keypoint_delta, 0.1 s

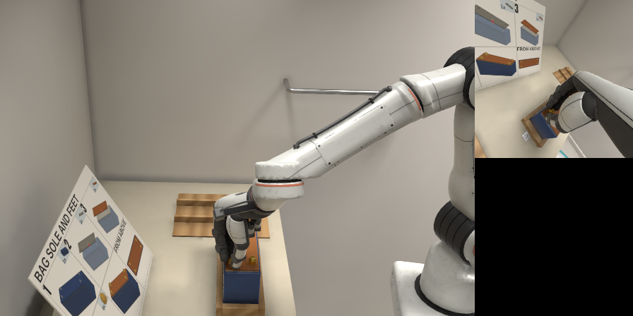R 15 721 965, 0 100 1, -44 0 90, 14, tips 21 49 176, 34 81 178, 9 87 178, -14 56 90, -30 56 82. Base. Camera 862, 2 45 89, 100 -4 0

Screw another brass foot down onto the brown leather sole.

R503499501504501510492500488t500502500i500495500m500496500r499500504l500499503 B500500500
